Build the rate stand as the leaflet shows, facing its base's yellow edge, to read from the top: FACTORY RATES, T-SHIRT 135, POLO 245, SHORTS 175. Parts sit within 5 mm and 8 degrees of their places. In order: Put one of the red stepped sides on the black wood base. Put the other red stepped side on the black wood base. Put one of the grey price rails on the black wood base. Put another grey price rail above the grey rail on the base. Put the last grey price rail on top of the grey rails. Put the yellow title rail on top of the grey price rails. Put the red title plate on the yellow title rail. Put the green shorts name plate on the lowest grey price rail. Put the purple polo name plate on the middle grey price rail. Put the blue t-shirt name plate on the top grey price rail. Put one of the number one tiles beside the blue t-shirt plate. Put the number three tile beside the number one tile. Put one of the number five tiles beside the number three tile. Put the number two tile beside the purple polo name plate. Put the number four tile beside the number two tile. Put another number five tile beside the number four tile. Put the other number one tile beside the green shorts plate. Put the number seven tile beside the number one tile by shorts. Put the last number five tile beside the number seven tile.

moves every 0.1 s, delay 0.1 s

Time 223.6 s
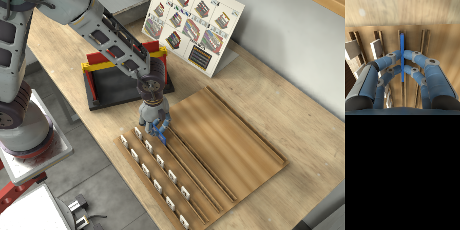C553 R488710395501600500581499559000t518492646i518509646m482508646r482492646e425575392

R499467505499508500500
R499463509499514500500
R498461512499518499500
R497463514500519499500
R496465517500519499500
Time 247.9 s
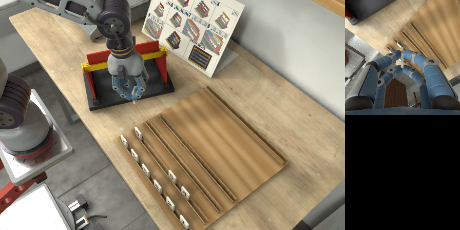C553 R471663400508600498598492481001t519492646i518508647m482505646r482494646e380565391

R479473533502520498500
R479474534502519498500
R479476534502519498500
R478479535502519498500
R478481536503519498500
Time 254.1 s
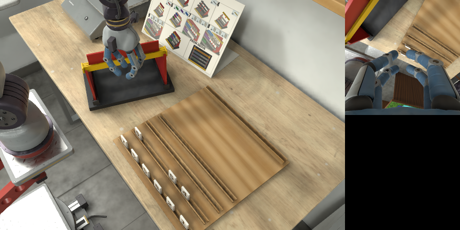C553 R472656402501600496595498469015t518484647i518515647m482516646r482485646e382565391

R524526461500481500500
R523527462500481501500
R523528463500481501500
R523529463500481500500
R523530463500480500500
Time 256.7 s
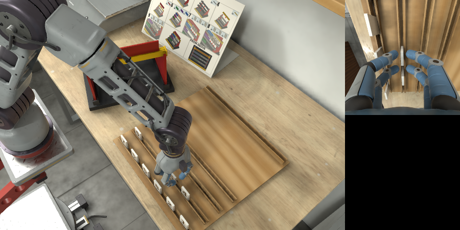C553 R503710351500600499581500559015t518484647i518515647m482516646r482485646e437584372

R500501500
Rt500503500i500498500m500499500r500501500
Rt500506499i500495500m500495500r500504500
hold
Rt500505500i500495500m500495500r500504500
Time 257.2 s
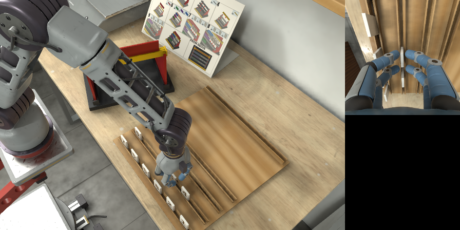C553 R503711351501600499581500559007t518489646i518512647m482512647r482487646e437584372

Rt500504500i500495500m500495500r500504500
Rt500499500i500499500m500495500r500504500
Rm500495500r500504500
Ri500500499m500496500r500505500
Rt500501499i500497499m500499499r500501499
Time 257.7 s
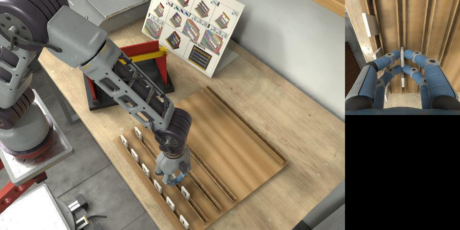C553 R503711351501600499581500559006t518489647i518510647m482506647r482492647e437584372

Rt500506498i500491497m500493496r500506497
Rt500510496i500485494m500487493r500512494
Rt500512495i500483492m500484492r500515492
hold
Rr500514493
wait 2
R500490500
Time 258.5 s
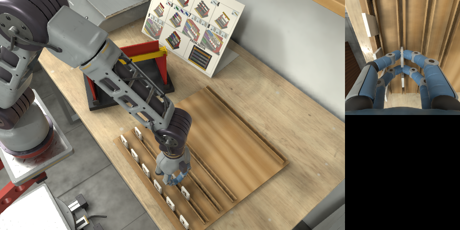C553 R503711351501600499581500559001t518491646i518508646m482505646r482494645e437584372

R499479502500501500500
R493470509500506500500
R487467517500511499500
R482464524500514498500
R480465527500517499500
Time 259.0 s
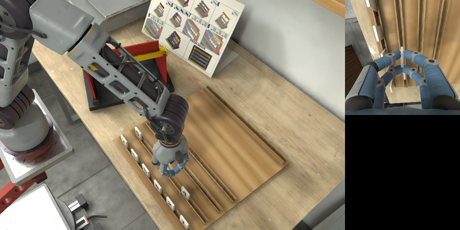C553 R499697356502600499587499549001t518491646i518508646m482505646r482494645e424576378

R478466529501518499500
R477468530501518499500
R476468530501518498500
R476469531501519498500
R476470532501519499500
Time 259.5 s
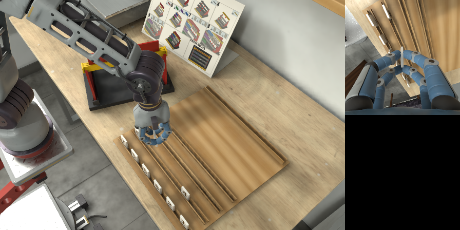C553 R487679372505600499598495518001t518491646i518508646m482505646r482494645e402567387

R476472532501518499500
R476472532501518499500
R475472533501518499500
R475473533501518498500
R474474534502518498500
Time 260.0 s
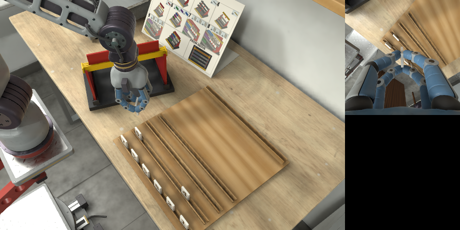C553 R474664390508600498598492484001t518491646i518508646m482505646r482494645e380565391

R474476535502518499500
R474477535502518499500
R474478535502518498500
R473480536502519498500
R472483537502519498500
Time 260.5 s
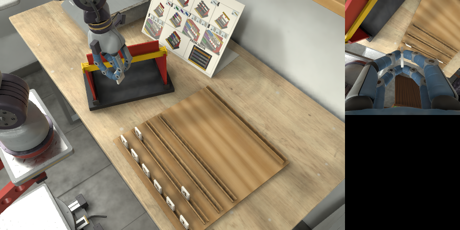C553 R459651408511599497587489451001t518491646i518508646m482505646r482494645e363566386

R472485538503518498500
R471488538503518499500
R471493539503518499500
R471500540503518498500
R472508539503518498500
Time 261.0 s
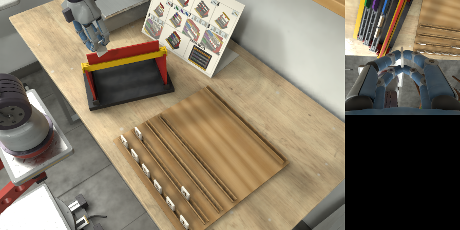C553 R444645429514599497565488425001t518491646i518508646m482505646r482494645e360568375

R475520535503518499500
R479531529503518499500
R484540521503517498500
R489544514503516498500
R494539507503511499500
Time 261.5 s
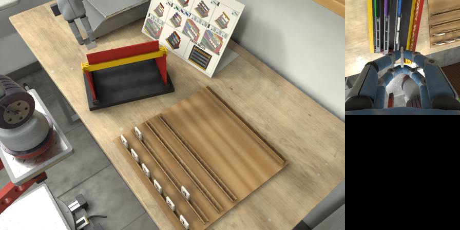C553 R432660444517598496536490407001t518491646i518508646m482505646r482494645e369566377

R498530503502506500500
R499517501
hold
hold
hold
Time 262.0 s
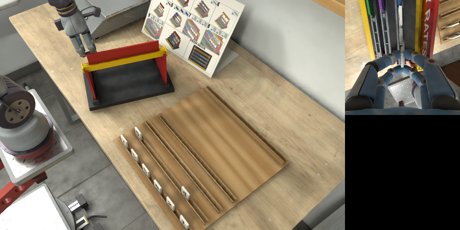C553 R431670446517598496528492405001t518491646i518508646m482505646r482494645e371566380

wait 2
R502503501
R502506502
R501508501
R500508500
R498506499
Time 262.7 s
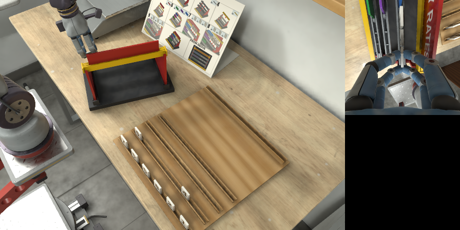C553 R432673446517598496529492405001t518491646i518508646m482505646r482494645e373565382

R497503499499501501500
R500502500498501505500
R504503502497500509500
R506505502497500511500
R506505502498500510500
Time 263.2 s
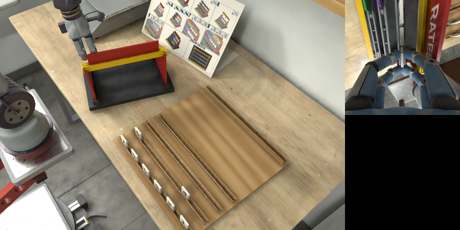C553 R432675446508599493529491405001t518491646i518508646m482505646r482494645e377565388

R504504501
R502503500499500502500
R501502500
hold
hold
